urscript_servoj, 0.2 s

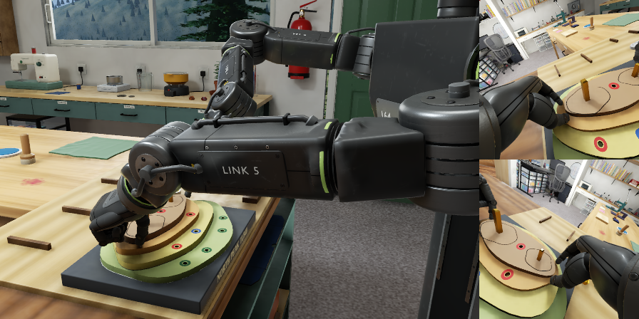R joints 100 36 -118 113 42 -62 123, 548 -87 80, 13 30 -95, 94 -34 2, 14, tips 7 21 105, 12 57 106, 5 37 61, -9 33 54, -18 33 49. L joints 80 34 -91 75 95 -39 17, 635 79 78, -13 -34 -93, -90 43 -3, 10, tips 12 -24 104, 13 -55 106, 6 -37 61, -8 -34 54, -18 -33 49. Torso joints 666. Base. Camera 599 630 366, -22 -93 -30, -97 23 1
servoj([1.7429, 0.6266, -2.0537, 1.9781, 0.7304, -1.0815, 2.1530]) # right
rq_move(212) # right
set_thumb([0.007, 0.021, 0.105]) # right
set_index([0.012, 0.057, 0.106]) # right
set_middle([0.005, 0.037, 0.061]) # right
set_ring([-0.009, 0.033, 0.054]) # right
set_little([-0.018, 0.033, 0.049]) # right
servoj([1.4024, 0.5967, -1.5832, 1.3037, 1.6496, -0.6845, 0.2886]) # left
rq_move(225) # left
set_thumb([0.012, -0.024, 0.104]) # left
set_index([0.013, -0.055, 0.106]) # left
set_middle([0.006, -0.037, 0.061]) # left
set_ring([-0.008, -0.034, 0.054]) # left
set_little([-0.018, -0.033, 0.049]) # left
set_torso([0.666])
set_base([0.000, 0.000, 0.0000])

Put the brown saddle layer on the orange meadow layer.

servoj([1.7490, 0.6383, -2.0538, 1.9892, 0.7329, -1.0830, 2.1484]) # right
rq_move(199) # right
set_thumb([0.010, 0.019, 0.105]) # right
set_index([0.012, 0.059, 0.106]) # right
set_middle([0.005, 0.037, 0.062]) # right
set_ring([-0.009, 0.034, 0.055]) # right
set_little([-0.017, 0.033, 0.049]) # right
servoj([1.4047, 0.5991, -1.5768, 1.2989, 1.6573, -0.6920, 0.2769]) # left
rq_move(211) # left
set_thumb([0.011, -0.021, 0.104]) # left
set_index([0.013, -0.058, 0.106]) # left
set_middle([0.005, -0.036, 0.061]) # left
set_ring([-0.008, -0.034, 0.055]) # left
set_little([-0.017, -0.033, 0.049]) # left
set_base([0.000, 0.000, 0.0002])
